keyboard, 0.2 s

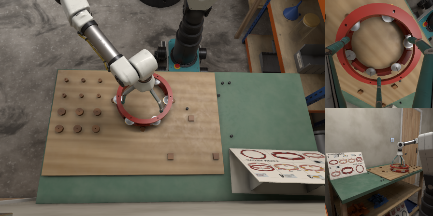R -25 951 386, 0 100 0, 95 0 30, 175, tips 0 -101 194, 86 50 194, -86 50 194. Base. Camera 1020, 5 94 33, 100 -6 0

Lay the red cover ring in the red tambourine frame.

> a3 f3 w1 middle -1 -1 0
